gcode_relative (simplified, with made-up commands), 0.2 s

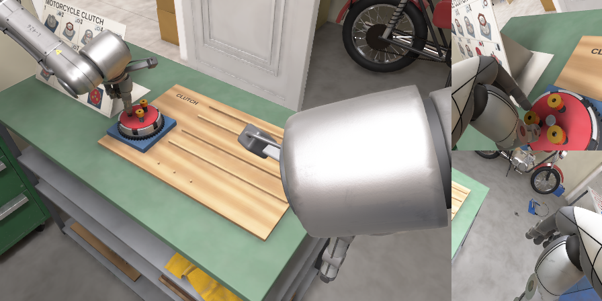R 535 -318 304, 0 0 -100, 100 0 0, 104, tips 9 -10 133, 25 112 135, 7 113 135, -11 113 131. L 557 342 95, 1 -1 -100, -29 -96 1, 12, tips 15 -31 134, 16 -72 136, 7 -47 79, -11 -43 71. Camera 283 -392 659, 45 55 -71, 76 -65 -2

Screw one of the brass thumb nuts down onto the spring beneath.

T1 G91 G1 X0.0 Y-0.4 Z-0.1
T2 G91 G1 X-0.3 Y-1.0 Z-0.2 A0.2 B-0.1 C18.8 S11.7
T2 M100 (thumb) -0.1 -0.6 1.0
T2 M100 (index) 0.2 2.8 0.1
